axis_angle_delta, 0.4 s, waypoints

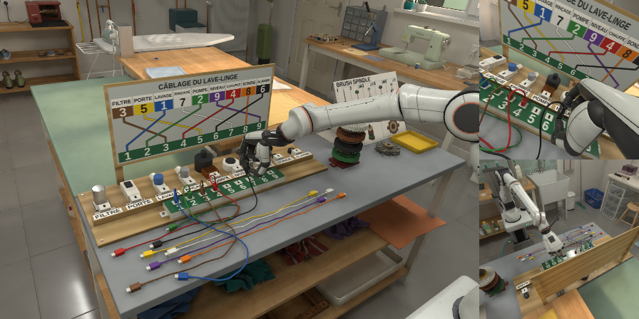R 779 207 84, 6 22 -97, 100 -3 5, 1, tips 22 50 154, 26 81 157, 9 64 89, -14 61 80, -31 59 72. Base. Camera -19 811 727, 70 -50 -51, -55 -83 6

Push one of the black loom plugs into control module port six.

position: 1.3 0.9 -1.8; rotation: -0.05 0.04 -1.00 1.4; gripper: 0.0; thumb: 0.5 2.3 -1.3; index: 0.5 -2.3 -1.4; middle: 0.0 0.0 0.0; ring: 0.0 0.0 0.0; little: 0.0 0.0 0.0
base: 0.0 0.0 0.0
